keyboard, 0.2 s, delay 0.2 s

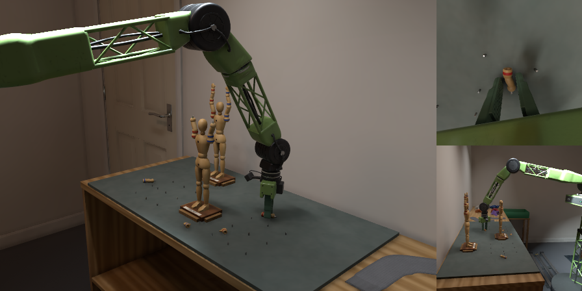R 177 630 1311, -2 100 0, 29 0 96, 26. Base. Camera 1487, 0 28 96, 100 -1 0

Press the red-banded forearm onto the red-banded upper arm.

> a4 r10 s1 i1 j9 z7
